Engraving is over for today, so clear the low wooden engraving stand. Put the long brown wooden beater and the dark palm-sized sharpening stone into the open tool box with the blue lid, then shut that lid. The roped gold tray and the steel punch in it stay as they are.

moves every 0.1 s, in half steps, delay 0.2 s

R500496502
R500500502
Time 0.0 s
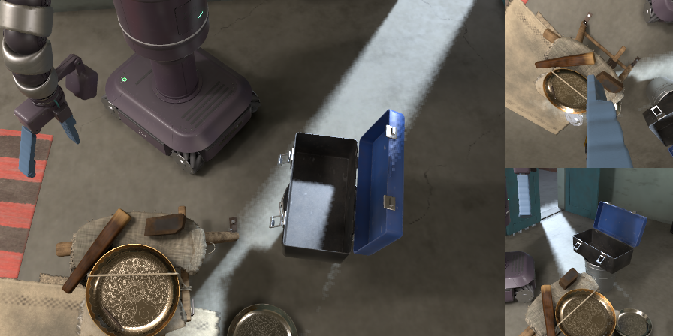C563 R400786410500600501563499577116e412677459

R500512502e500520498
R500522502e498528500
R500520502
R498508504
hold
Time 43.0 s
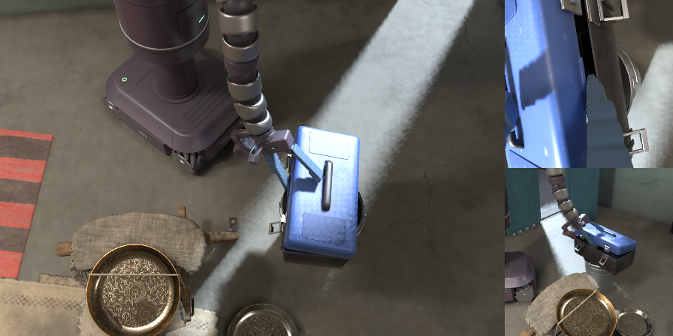C563 R536884427541581458414549511098e499763475

R478508502502498500500
R484502503
hold
hold
R496470502502500500518
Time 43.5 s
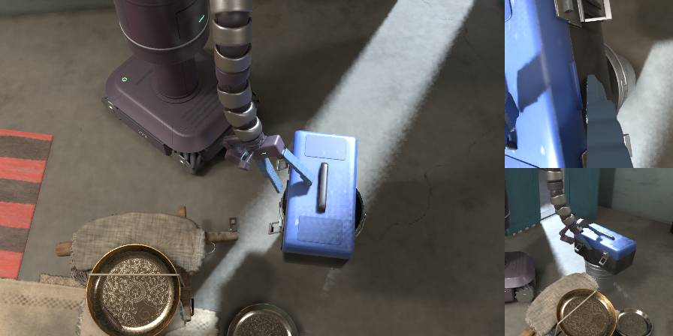C563 R531889427543581460414550510098e495767472

R490440505
R487418509504498498500e436420475
R485412515506496500500e424414468
R485404515506496500500e418412473
R484410519506496498500e415426485
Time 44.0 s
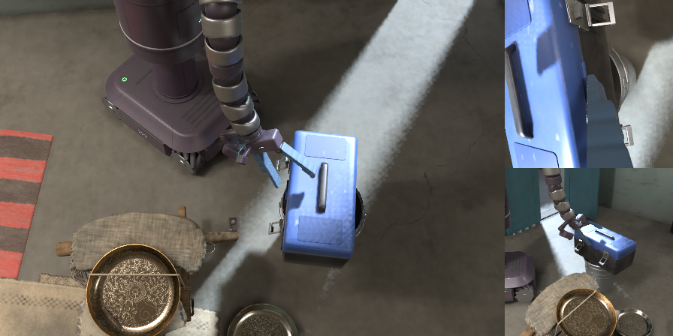C563 R529879428543582461414550511116e487757470

R487424515506496498500e429442490
R493442513506496498500e451454490
R495466514
hold
R502492506
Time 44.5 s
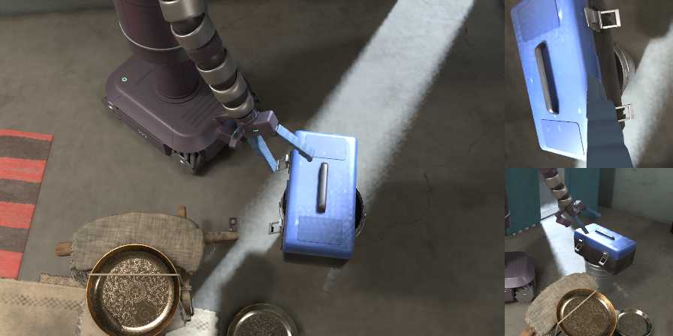C563 R525859431543583465414550511116e468739467

hold
hold
hold
hold
hold
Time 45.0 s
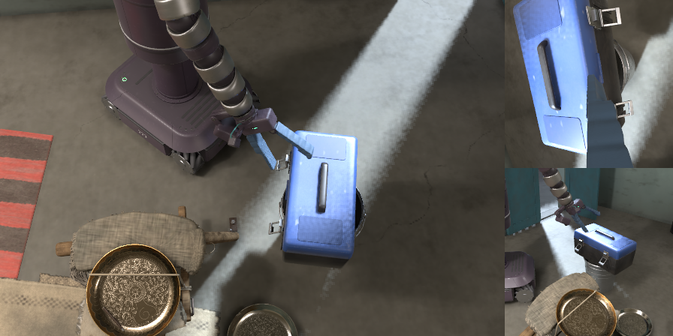C563 R525857431544583467414550511116e466738466

R500496504
hold
hold
hold
hold
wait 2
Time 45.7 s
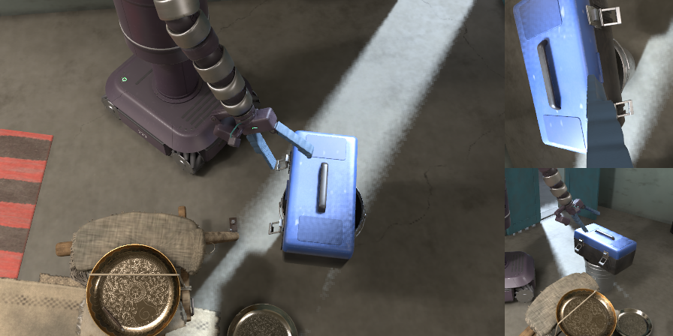C563 R525857432544583467414550511116e466738466

hold
hold
hold
hold
hold
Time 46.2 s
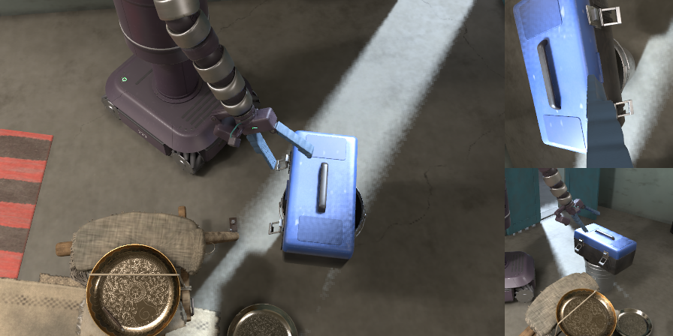C563 R525857432544583467414550511116e466738466

done
